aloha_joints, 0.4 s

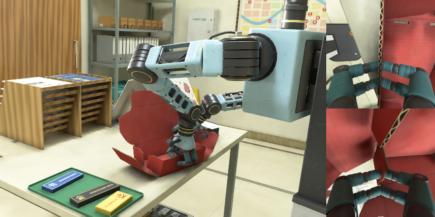R joints 41 40 -71 100 26 -50 -26, 533 -100 61, 57 26 -78, -13 97 23, 0, tips 19 -6 107, 19 8 110, -19 5 107, -19 -5 107. L joints 85 14 -126 99 70 -55 -87, 391 35 22, 11 0 -99, 99 -2 11, 0, tips 19 6 106, 19 -6 107, -19 -7 107, -19 6 106. Torso joints 773. Base. Camera -336 911 516, 67 -70 -23, -72 -70 5
[1.483, 0.246, -2.191, 1.720, 1.226, -0.958, -1.520, 0.00, 0.019, 0.006, 0.106, 0.019, -0.006, 0.107, -0.019, -0.007, 0.107, -0.019, 0.006, 0.106, 0.711, 0.704, -1.244, 1.748, 0.455, -0.877, -0.451, 0.00, 0.019, -0.006, 0.107, 0.019, 0.008, 0.110, -0.019, 0.005, 0.107, -0.019, -0.005, 0.107, 0.773, 0.000, 0.000, 0.000]

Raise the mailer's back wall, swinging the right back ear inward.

[1.470, 0.236, -2.193, 1.694, 1.233, -0.953, -1.530, 0.00, 0.019, -0.003, 0.099, 0.019, 0.009, 0.093, -0.019, 0.009, 0.093, -0.019, -0.010, 0.093, 0.679, 0.705, -1.252, 1.742, 0.433, -0.838, -0.440, 0.00, 0.019, 0.004, 0.101, 0.019, -0.011, 0.087, -0.019, -0.010, 0.093, -0.019, 0.010, 0.093, 0.772, 0.000, 0.000, 0.000]
